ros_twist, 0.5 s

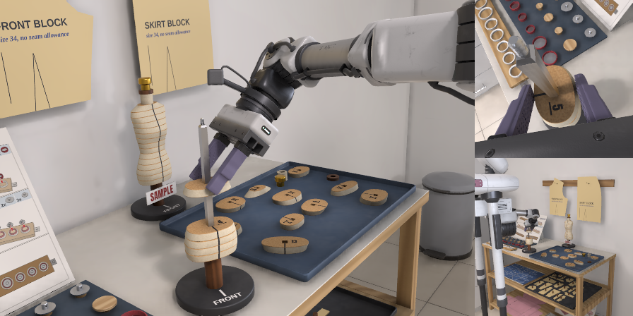R 657 450 960, 11 69 -71, 99 -16 0, 50. Base. Camera 69 839 1213, 76 -58 -30, -62 -78 -5

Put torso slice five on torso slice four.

twist: {linear: {x: 0.000, y: 0.001, z: -0.103}, angular: {x: 0.00, y: 0.00, z: 0.00}}
gripper: {position: 0.068}
cmd_vel: {linear: {x: 0.000, y: 0.000}, angular: {z: 0.000}}
